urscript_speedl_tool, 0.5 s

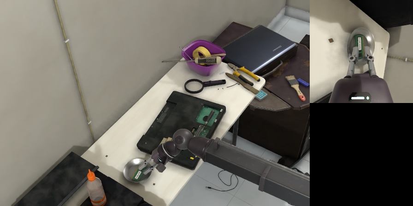R -132 1260 905, -76 63 -17, -65 -71 28, 13. Camera 1292, -5 71 70, 100 7 0

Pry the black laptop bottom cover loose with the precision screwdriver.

speedl(in_tool([0.035, 0.075, -0.066, 0.00, 0.00, 0.00]), a=5)
rq_move(208)
